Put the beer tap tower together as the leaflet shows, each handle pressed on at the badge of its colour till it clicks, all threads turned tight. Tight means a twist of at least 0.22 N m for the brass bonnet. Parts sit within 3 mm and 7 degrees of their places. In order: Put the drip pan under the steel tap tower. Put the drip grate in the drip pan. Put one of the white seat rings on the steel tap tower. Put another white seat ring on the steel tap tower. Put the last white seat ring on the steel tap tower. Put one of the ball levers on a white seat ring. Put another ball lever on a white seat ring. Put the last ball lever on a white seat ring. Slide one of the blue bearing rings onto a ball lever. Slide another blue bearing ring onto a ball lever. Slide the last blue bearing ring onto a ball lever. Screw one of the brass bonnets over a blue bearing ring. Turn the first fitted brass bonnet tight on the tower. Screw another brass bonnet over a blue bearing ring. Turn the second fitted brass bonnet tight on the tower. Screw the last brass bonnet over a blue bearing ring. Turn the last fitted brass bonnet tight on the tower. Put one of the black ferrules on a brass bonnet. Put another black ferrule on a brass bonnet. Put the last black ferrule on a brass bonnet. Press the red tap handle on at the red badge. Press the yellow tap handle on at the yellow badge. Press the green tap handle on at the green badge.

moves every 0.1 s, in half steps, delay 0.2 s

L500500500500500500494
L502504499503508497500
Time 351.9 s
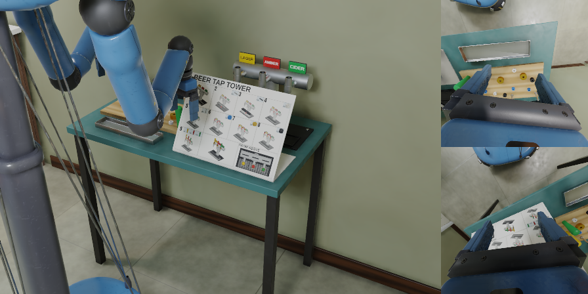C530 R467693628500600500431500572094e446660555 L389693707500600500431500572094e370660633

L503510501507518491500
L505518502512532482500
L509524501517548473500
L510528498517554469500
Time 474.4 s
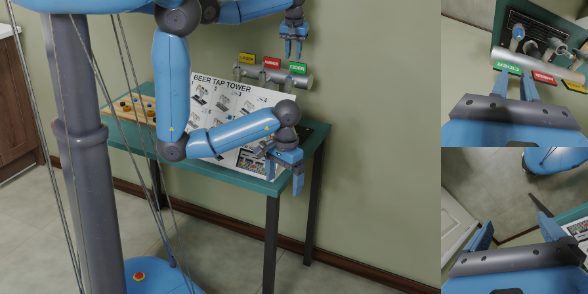C530 R543711547502600500435501576094e466676548 L565665694506598516407500536028e486613658

L441498578521498494500
L424510576520502495500
L409516574519504493500
L400524569519508493500
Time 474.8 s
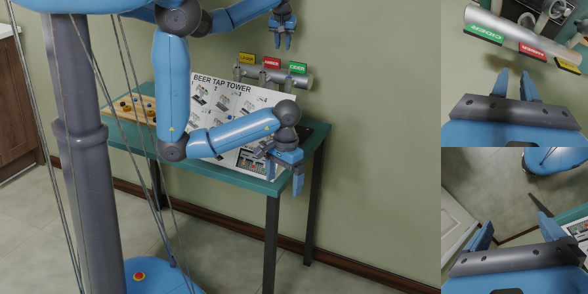C530 R543711547502600500435501576094e466676548 L555663712511594532405500532028e479625662

L397528562518510496500
L396528560515510495500
L395528559515508495500
L394530557513508496500
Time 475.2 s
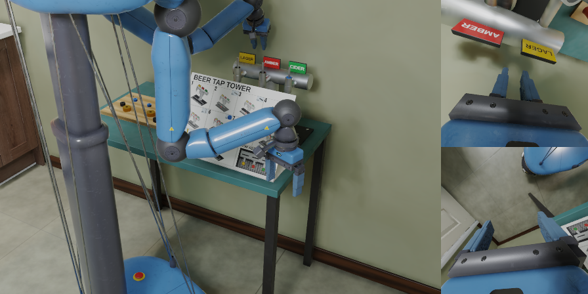C530 R543711547502600500435501576094e466676548 L533669727518589543408500538028e462646664

L395530554511508495500
L393528551509508496500
L389530546508506498500
L387534538503504501500
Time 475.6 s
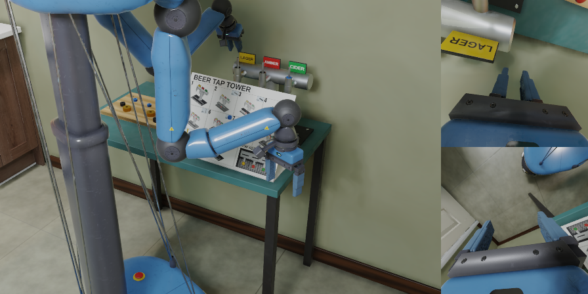C530 R543711547502600500435501576094e466676548 L510675739525583549410501544028e443660664

L386536532495504503500
L386540527489502505500
L386548523487500509500
L390552521485500510500
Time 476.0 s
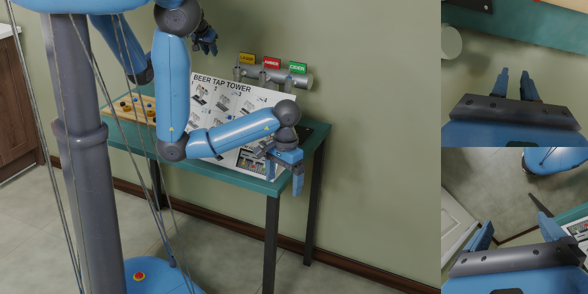C530 R543711547502600500435501576094e466676548 L485682747526584548412500548028e428667662

L389556519482502509500
L389558519480502510500
L390560517481500512500
L390558517481500512500
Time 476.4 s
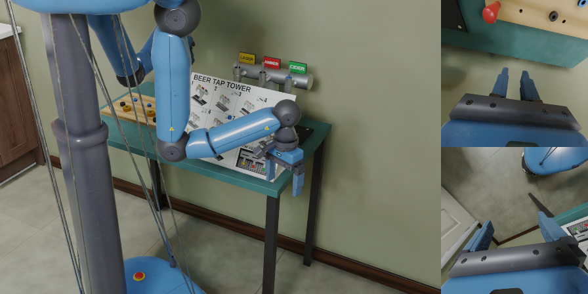C530 R543711547502600500435501576094e466676548 L464693751522590539413501549028e418670662

L390558517479500512500
L391560518479500512500
L393560517479500512500
L398558515481500512500
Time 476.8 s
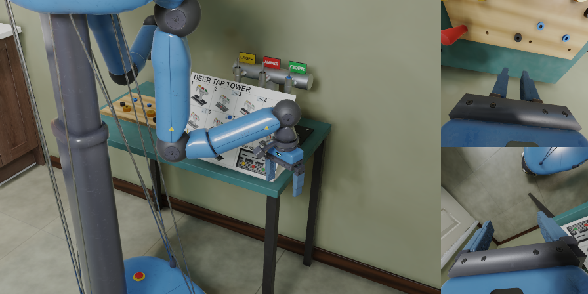C530 R543711547502600500435501576094e466676548 L436708756513597522413501549028e412669666

L407552515483500511500
L423546511485500510500
L440536510488500508500
L450532507492500506500
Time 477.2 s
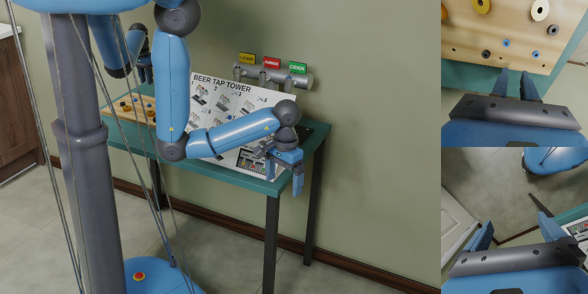C530 R543711547502600500435501576094e466676548 L415720759506599508413501549028e407666673

L456530506494500505500
L466526503494500505500
L478518504
L487514502498500501500
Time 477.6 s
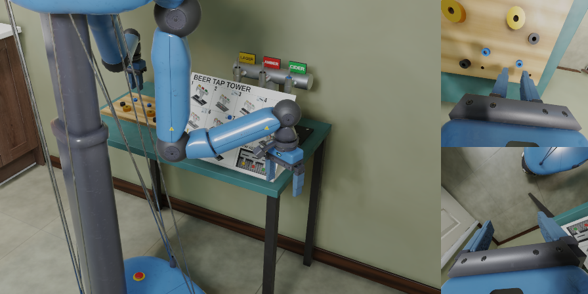C530 R543711547502600500435501576094e466676548 L404728760502600501413501549028e403662679

hold
L501502502
L500500500
hold
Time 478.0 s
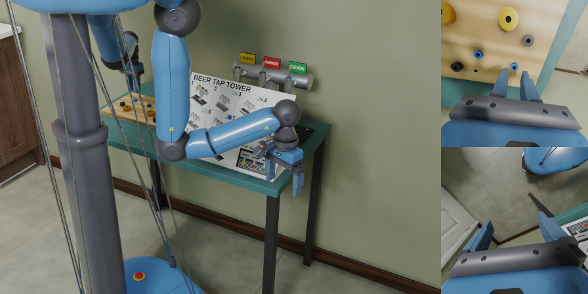C530 R543711547502600500435501576094e466676548 L402730761501600500413501549028e402661682

hold
L500502500
L502510499499500503500
L502522499
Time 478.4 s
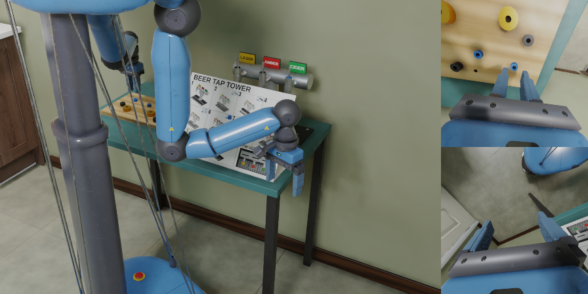C530 R543711547502600500435501576094e466676548 L402730761501600500413501549028e402661682

L502532499
L499536498
L499532498
L499524498502500499472
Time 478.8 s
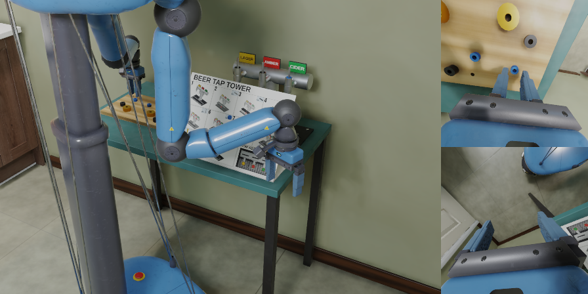C530 R543711547502600500435501576094e466676548 L402735761500600499413500549028e403660683

L500514500
hold
hold
hold
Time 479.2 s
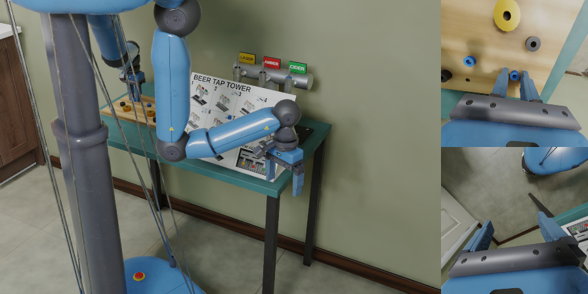C530 R543711547502600500435501576094e466676548 L402740761500600500413500549023e403659684

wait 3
R500496500 L500494500
R500484500e500484500 L500482500e501484502
R500468500e500466500 L500468500e499464503
R500454500e500456500 L500454500e500456500
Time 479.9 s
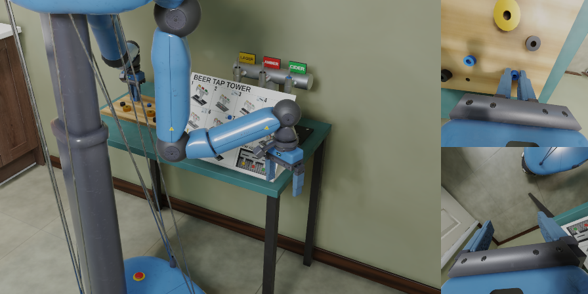C530 R543711547502600500435501576094e466676548 L402740761500600500413500549018e403660684

R499446498e503458501 L499446498e501460497
R499450498e503458501 L499450498e499460498
R500458500e500458500 L499458498e501458502
R500460500e500458500 L500458500e501456502
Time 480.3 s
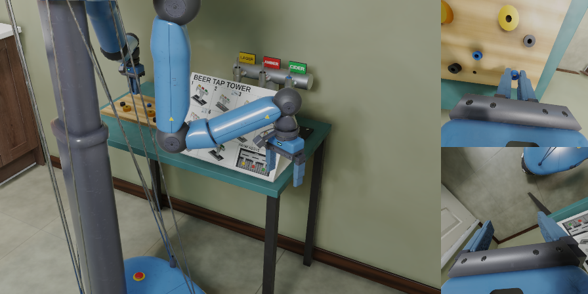C530 R543702547502600500435501576094e466668548 L402732761500600500413500549018e403652683

R500460500e500458500 L500460500e499456503
R500468500e496458500 L500468500e500454504
R500484500e496472500 L500484500e500470504
hold
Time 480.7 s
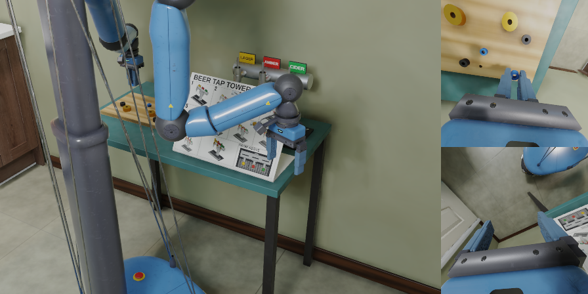C530 R543691547502600500435501576094e466659548 L402721761500600500413500549018e403642683

hold
hold
R500498500
hold
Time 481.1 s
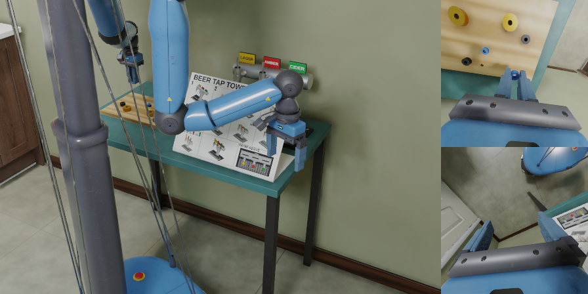C530 R543690547502600500435501576094e465655548 L402719761500600500413500549018e403638684

L511492495
L527482487502500499500
L547472479504500498500
L564462471504500498500
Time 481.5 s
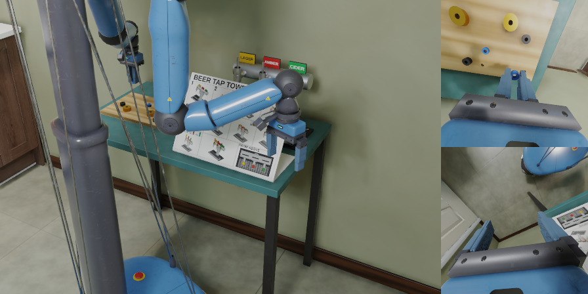C530 R543689547502600500435501576094e465655548 L403719760500600500413500549018e403639683

L581452465504500498500
L593446458504500496500
L599444456506502495500
L599444457506502495500
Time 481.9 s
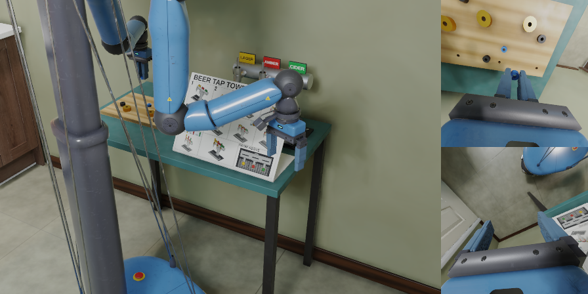C530 R543689547502600500435501576094e465655548 L416711754501600503413499549018e408645673

L599442457504500496500
L601442457504500496500
L601442457504500496500
L599444457504500496500
